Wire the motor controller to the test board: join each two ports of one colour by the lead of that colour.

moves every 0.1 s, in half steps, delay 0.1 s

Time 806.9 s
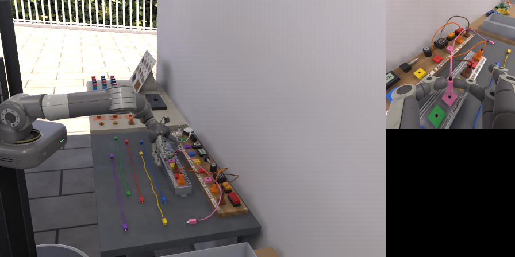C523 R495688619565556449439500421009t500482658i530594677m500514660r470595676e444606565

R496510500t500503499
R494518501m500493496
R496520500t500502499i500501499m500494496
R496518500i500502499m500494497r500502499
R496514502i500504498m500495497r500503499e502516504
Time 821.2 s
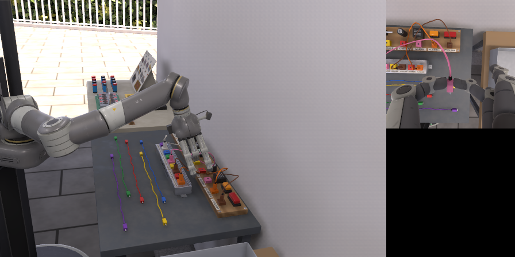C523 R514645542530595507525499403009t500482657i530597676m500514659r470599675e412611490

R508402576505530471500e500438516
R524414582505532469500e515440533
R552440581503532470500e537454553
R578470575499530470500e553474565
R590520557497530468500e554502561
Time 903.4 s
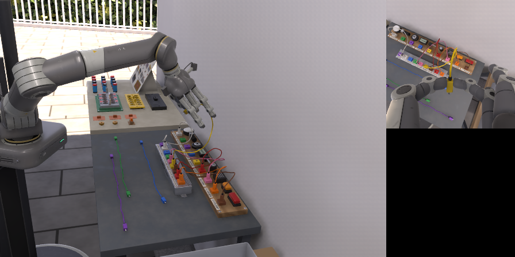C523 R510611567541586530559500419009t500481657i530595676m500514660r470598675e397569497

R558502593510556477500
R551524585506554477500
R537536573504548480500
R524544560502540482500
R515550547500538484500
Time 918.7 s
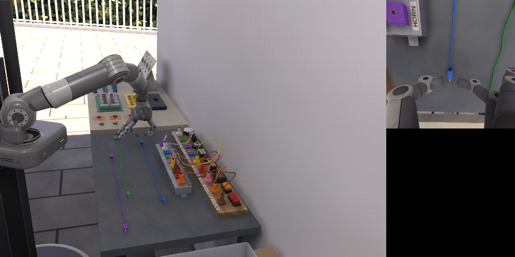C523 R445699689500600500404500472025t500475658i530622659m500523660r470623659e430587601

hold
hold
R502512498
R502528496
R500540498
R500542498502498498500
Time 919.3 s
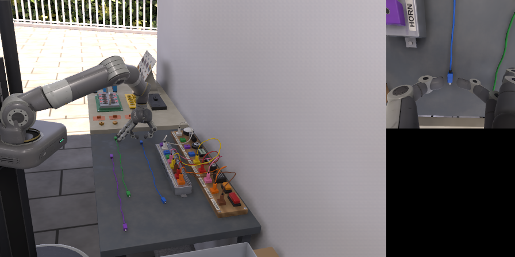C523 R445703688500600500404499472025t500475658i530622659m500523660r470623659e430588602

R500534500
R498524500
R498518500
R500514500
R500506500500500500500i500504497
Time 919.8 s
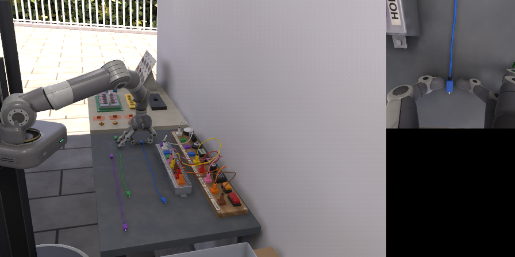C523 R445711689500600501404500471024t500475658i530623659m500522660r470623659e431593603

Ri500504496r500504496
Rt500501500i500502497
Ri500501499r500504495
R500504500i500499501
Rt500504500m500496500r500502498
Rt500505500m500495500
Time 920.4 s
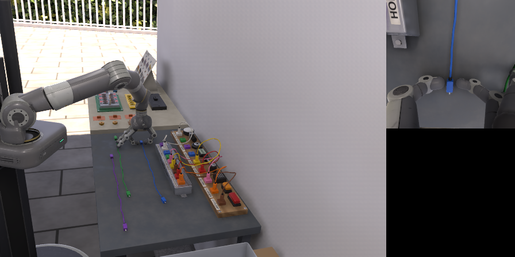C523 R445711689500600501404500471024t500475658i530626656m500522660r470623658e431593603

Rr500501499
Rt500504500m500496500
Rm500496500
Rt500503500m500496500
R500504498t500498500m500500501
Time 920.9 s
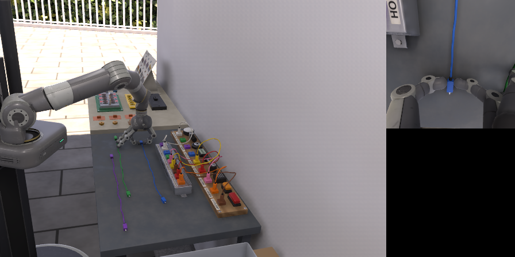C523 R445711689500600501404500471012t500481658i530625656m500516660r470623658e431593603

Rt500501499i500498502m500497499
Rt500503498i500493506m500494497r500497502
Rt500505498m500492496r500493506
Ri500493506m500493497r500490508
Ri500493506r500489509
Ri500492506m500493497r500489508
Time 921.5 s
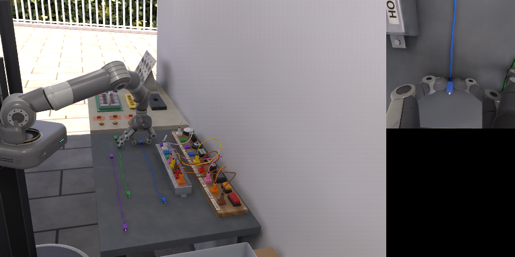C523 R445711689499600500404499471009t500481657i530622659m500514659r470620661e432594603

Ri500492506r500490508
Ri500492506r500490508
R504500500r500492506
R504492500i500492506r500490508
R504486500i500492506e497486494
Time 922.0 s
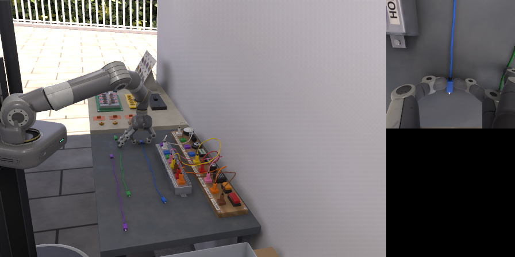C523 R445710689498600500404498471009t500481657i530617663m500514659r470615665e432594603

R502482500i500492505e497486494
R500472500i500492505r500496503e495480494
R500462500i500492505r500496503
R500466500i500492505
R500474500i500492505r500499500
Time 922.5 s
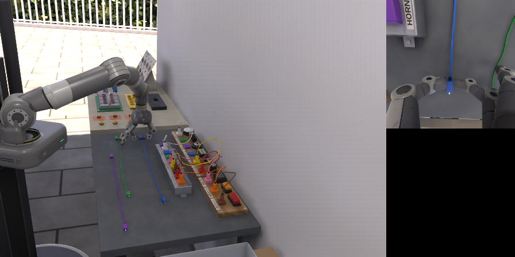C523 R445703689500600501404501471009t500481657i530606671m500514659r470608671e431590601

R498486500i500492504r500501499
hold
hold
Ri500497501
R500496500
R502480498
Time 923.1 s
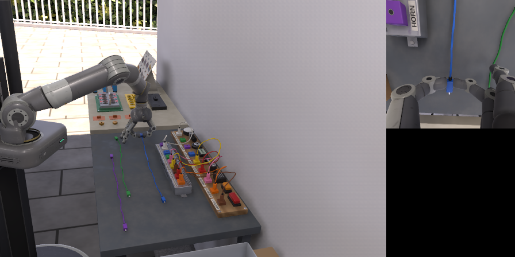C523 R445700689500600501404501471009t500481657i530596676m500514659r470603673e430587601

R503462494498500500500
R504444483492498497500
R509432471481496494500
R519430450471492491500
R529436431461490488500
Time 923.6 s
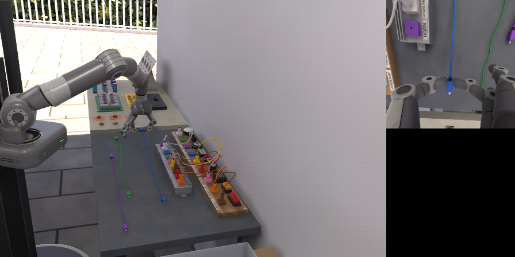C523 R447689685503600494405501469009t500481657i530594676m500514659r470603673e427580600

R540446414454488484500
R547456403452488481500e478480516
R556470398452488479500
R566482397452486479500
R575496408451486477500
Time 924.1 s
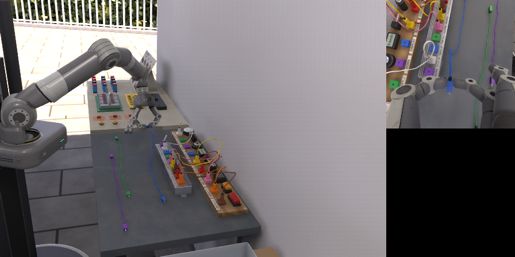C523 R458675660521588457409501458009t500481657i530594676m500514659r470603673e421572603

R583508423453488477500e505536532
R583524445460490478500e514556537
R577536466468490481500e514564537
R557546482481494488500e515562527
R539552490491496493500
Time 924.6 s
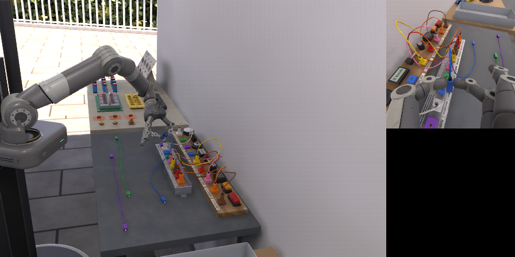C523 R480678641541560432414500448009t500481657i530594676m500514659r470603673e422582611

R523546494496498496500
R510534495
R502518498
hold
hold
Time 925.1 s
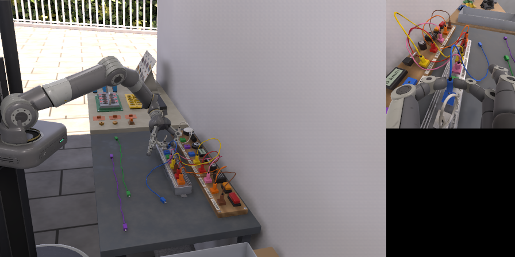C523 R486688639543556429415499447009t500481657i530594676m500514659r470603673e425592614

hold
hold
hold
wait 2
R502508500
R506516501
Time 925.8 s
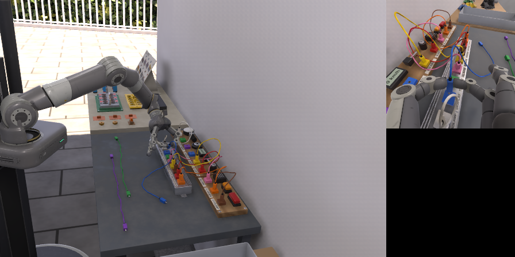C523 R486688640544556430415500447009t500481657i530594676m500514659r470603673e425592614

R502518502
R492516503502498500500
R484508506
R481500510
R479498512
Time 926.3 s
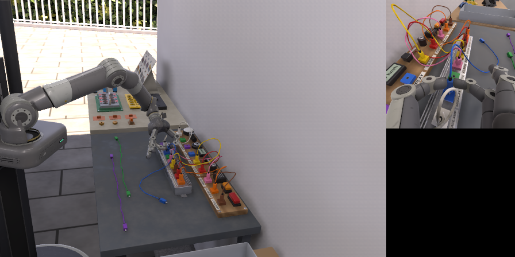C523 R485692641544557430415500447009t500481657i530594676m500514659r470603673e425594615

R479500510
R479500508
R479500510
R483500510e497504508
R485500508e498504504
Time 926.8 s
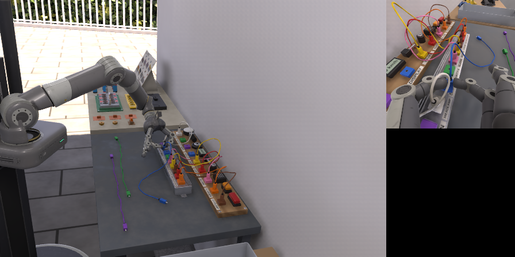C523 R479692644544557430416501446009t500481657i530594676m500514659r470603673e422593618

hold
R500498500
R512492495
R521486488
R526484483
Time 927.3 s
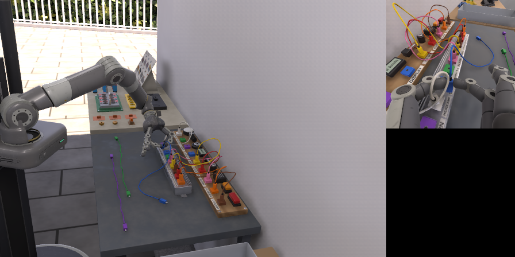C523 R479691644544556430415500447009t500481657i530594676m500514659r470603673e422593617

R528484483
R523490488
R515494490
R509498493498500498500
R508498495
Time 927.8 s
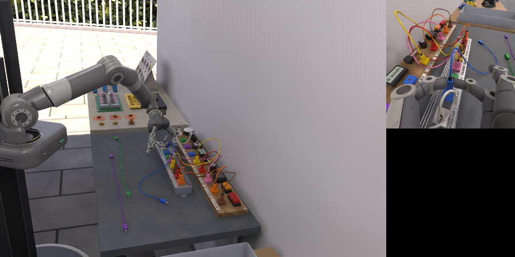C523 R485688640544556430415500447009t500481657i530594676m500514659r470603673e424591614

R504500498500500500500
hold
R500500498
hold
hold
R492502505
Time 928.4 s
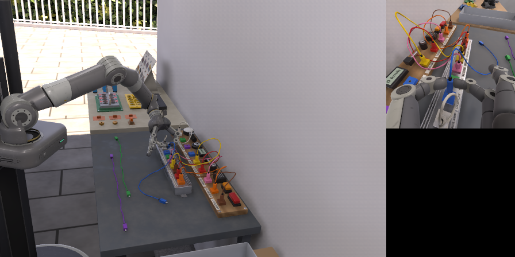C523 R486688640544556430415500447009t500481657i530594676m500514659r470603673e424592614

R485504510
R487512507
R494518505
R506514497e508514497
R513508493
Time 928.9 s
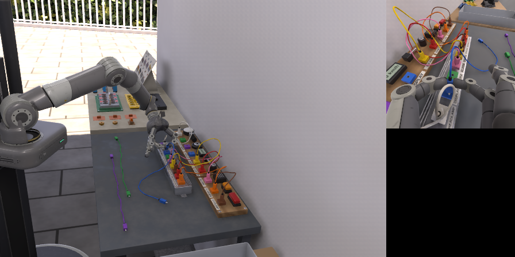C523 R484691641544556430415500447009t500481657i530594676m500514659r470603673e424593616

R517504488
R519500488
R519500488
R519500488
R519500488
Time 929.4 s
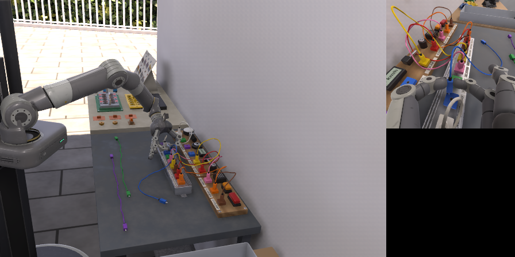C523 R489692638544556430415500447009t500481657i530594676m500514659r470603673e426595614

R519500488
R517500490
R513498493
R508498495
R500498498
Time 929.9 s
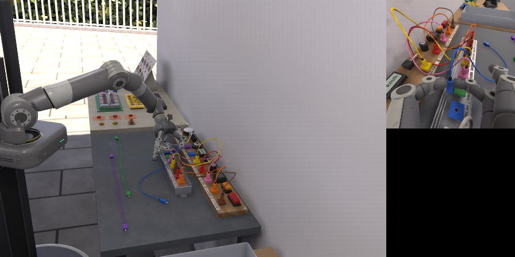C523 R493692636544556430415500447009t500481657i530594676m500514659r470603673e427596612

R490494503
R481488510
R477484512
R477484512e494490505
R481490510
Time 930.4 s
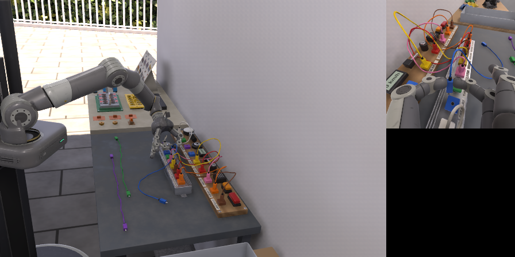C523 R489689638545556430416500447009t500481657i530594676m500514659r470603673e426593613

R487494507
R490496505
R492498503
R496500502
hold
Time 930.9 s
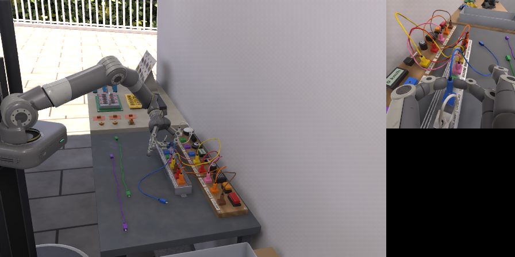C523 R486688640544556430415500447009t500481657i530594676m500514659r470603673e425592613

hold
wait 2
R498510500
R496518500m500494498
R496520502t500503499m500495498
R498518502i500501499r500505496
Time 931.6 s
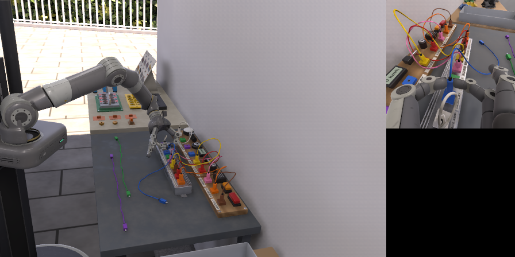C523 R486690640544556430415500447009t500481657i530594676m500514659r470603673e425593614

R498512502i500503499m500496498r500506496
R500506502500502500500i500505498r500507495
R496502504i500505498r500508495
R493502509i500504498r500508495
R491500511i500504498
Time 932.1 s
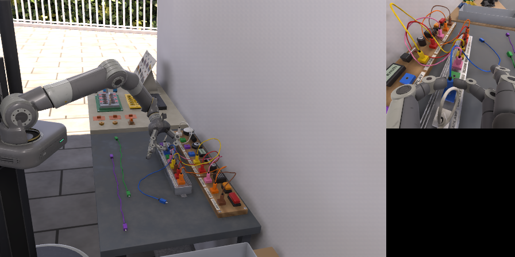C523 R485693641544556429415500448010t500481657i530599675m500514660r470605672e425595616

R491500511t500502499r500505497
R493500513i500503498
R493502513r500502498
R493504511i500502499r500501499
R495506507r500498501
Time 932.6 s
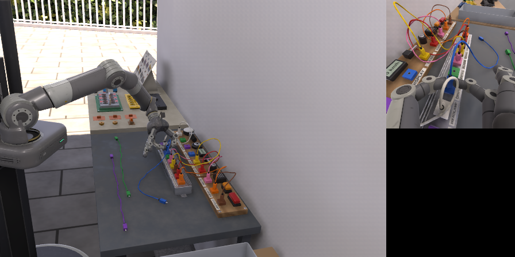C523 R483693644544556429415500448010t500481657i530603672m500514660r470612668e423596618

Rr500496502
R502502496
Rr500496502
hold
hold
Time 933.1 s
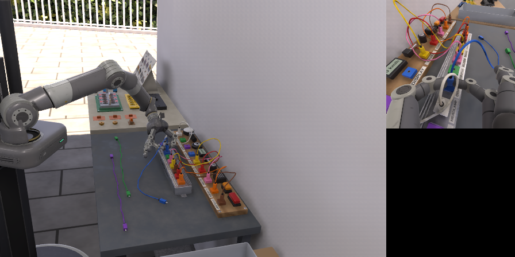C523 R483694644544556430415500448010t500481657i530604671m500514660r470608669e423597619

hold
hold
hold
hold
hold
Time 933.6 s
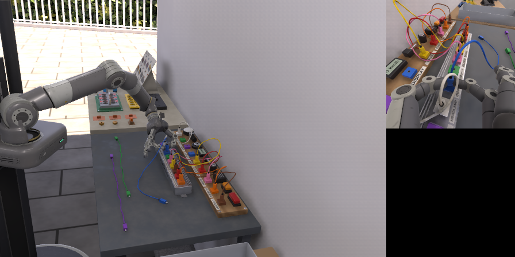C523 R483694645544556430415500448010t500481657i530604671m500514660r470606670e423597619

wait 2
Rt500504499i500502499m500493497
Rt500511495i500503498m500483490r500501499
R500504502t500518490i500501499m500472481r500499501
R500506502t500521486i500496502m500468475r500495503
R500508502i500492504r500493504
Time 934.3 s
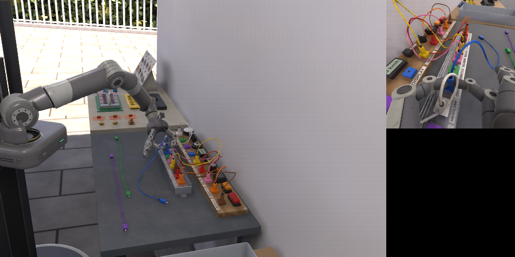C523 R483694645544556430415500448007t500482657i530606670m500513659r470607670e423597619

R500512502t500521487i500492504m500467476r500492504
R500516502i500493503r500493503
R500520500i500495502
R500522500
R502526498i500498501m500466475r500498501e508518495
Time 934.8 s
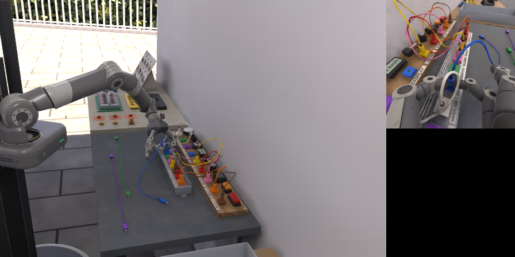C523 R483695645544556429415500447007t500483657i530597675m500514659r470597675e423598619

hold
hold
hold
R500512498
R500506498
R500502500
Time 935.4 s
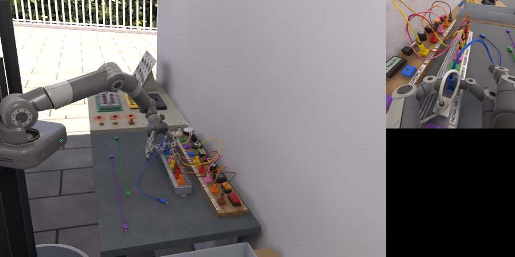C523 R483696645544556430415500447007t500483657i530595676m500514659r470595676e424600619

R500496500
hold
hold
Rt500516490m500473483
Rt500506497m500490495
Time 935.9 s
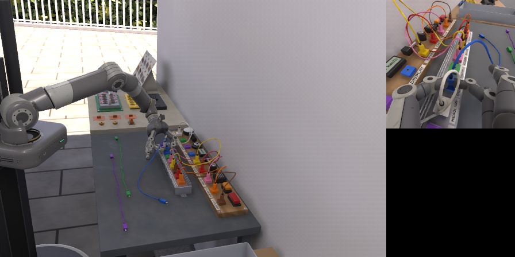C523 R483696645543556429415500448007t500483657i530595676m500514659r470595676e424599619

Rt500499500m500500501
Rt500498500m500502500
Rt500497500m500502500
Rt500497499m500503499
Rt500497499i500502499m500503499r500502499
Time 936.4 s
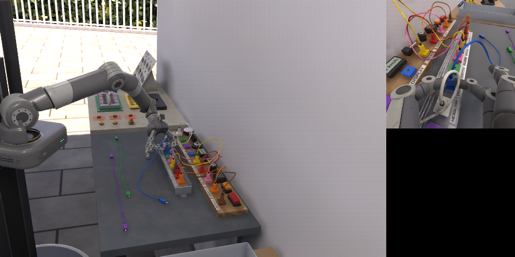C523 R483695645544556429415500448013t500480658i530595676m500516660r470595676e424599619

Rt500498500
Rt500499500i500511495r500511495
R498500500t500500501i500516492m500501501r500519489
R496498502i500521488r500520488
R493488509i500517488r500516489
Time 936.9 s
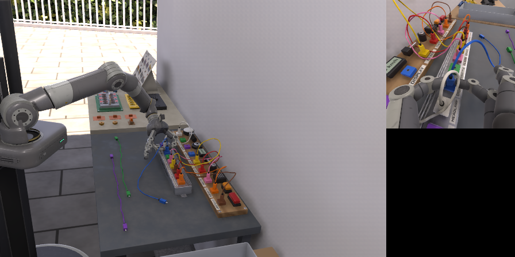C523 R483695645544556429415500448018t500478657i530607670m500519660r470608669e424599619

R488474517i500512490r500511491
R482454526i500505495r500507494
R481436530i500503497r500505496
R482412522500498500500i500503497e481448496
R486394505498496500500e482432482
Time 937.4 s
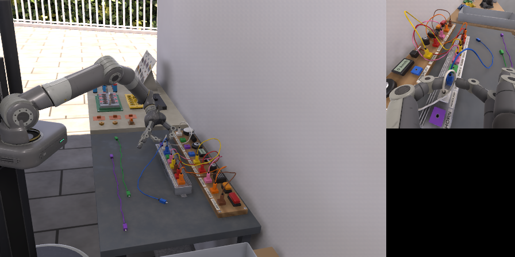C523 R479683651544556430415500447018t500478658i530616664m500520660r470624657e420593621

R497392474498496498500i500505496e486420463
R511400447498494498500i500506495e492414442
R522422417496494500500e499420426
R526444397496496498500i500505496e502430417
R531468388498496498500i500505496e504442415
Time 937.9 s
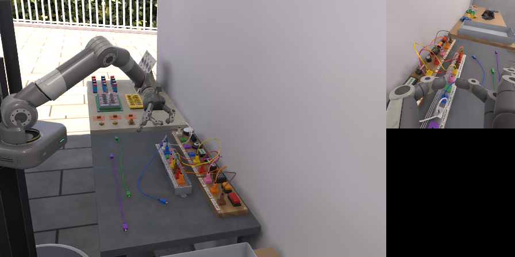C523 R481657637549554432419500442018t500478658i530618663m500520660r470624657e417571608

R531484386498494498500i500505496e506454415
R531500384496494498500i500505496e506466419
R531514384498494500500e507476425
R531534390498494500500e513490432
R530552399498494498500e520506444
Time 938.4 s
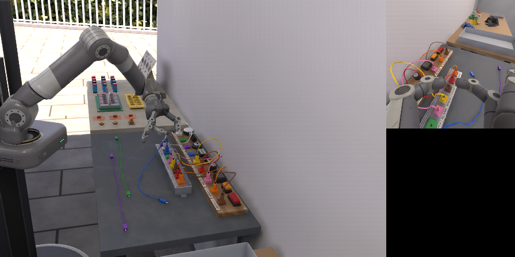C523 R490656606554552434423500437018t500478658i530624658m500520660r470624657e418559584

R527574413498494498500e532526459
R529588427498496498500e539542468
R530592441e544554478
R531586453500498500500e540556482
R528568461e532546483
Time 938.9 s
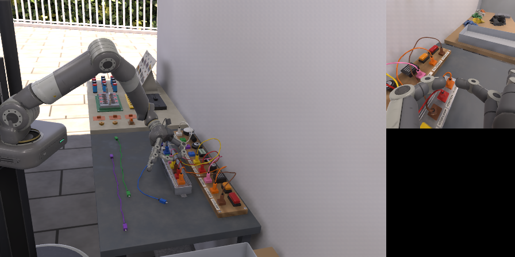C523 R498679584557550435425500434018t500478658i530625657m500520660r470624657e427567573

R525550469e525536485
R520534478e517526488
R515522484
R507510491
hold
